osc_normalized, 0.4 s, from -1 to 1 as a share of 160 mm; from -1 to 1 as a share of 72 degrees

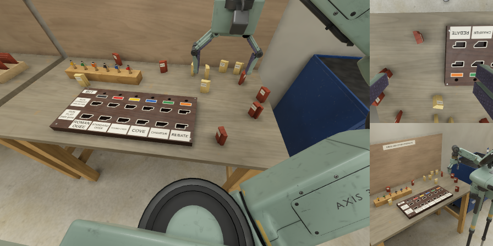R 572 -34 273, 0 0 -100, 0 100 0, 120. Base. Head 9 52. Camera 230 12 470, 62 9 -78, 15 -99 0

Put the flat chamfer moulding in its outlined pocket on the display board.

[0.000, 0.000, 0.000, 0.000, 0.000, 0.000, -1.00, 0.506, -0.406, -0.001, 0.000, 0.000]
